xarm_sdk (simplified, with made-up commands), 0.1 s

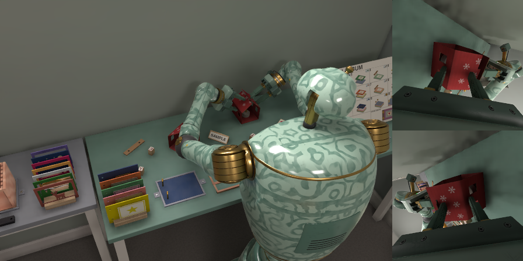R 629 -77 90, -12 82 -57, 7 -56 -82, 52. L 617 7 87, 11 -82 -57, 8 -56 82, 52. Base. Camera -565 529 1172, 69 -19 -70, -25 -97 2
right.set_servo_cartesian([628.7, -76.7, 89.6, -124.6, 0.7, 7.6])
right.set_gripper_position(405)
left.set_servo_cartesian([616.7, 6.7, 87.2, 124.5, 0.5, 7.9])
left.set_gripper_position(401)
base.move(0.0, 0.0, 0.0)

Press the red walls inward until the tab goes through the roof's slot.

right.set_servo_cartesian([628.2, -74.2, 90.0, -124.5, 0.6, 7.6])
right.set_gripper_position(404)
left.set_servo_cartesian([615.7, 5.3, 87.4, 123.7, 0.5, 7.9])
left.set_gripper_position(400)
base.move(0.0, -0.1, 0.0)
